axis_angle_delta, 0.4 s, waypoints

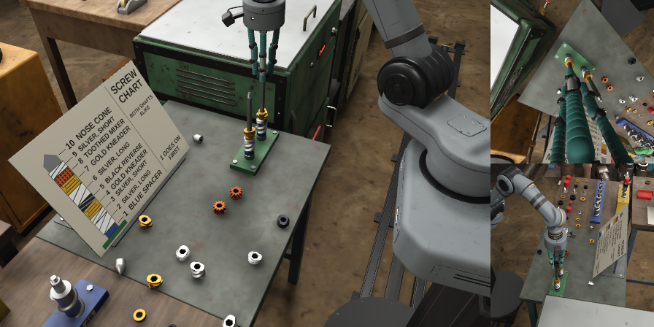R 522 -298 248, -1 0 -100, -97 26 1, 30. Base. Camera 265 612 841, 23 -67 -70, -95 -32 -1

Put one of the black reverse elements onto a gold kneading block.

position: -0.1 0.0 -1.0; gripper: 2.6
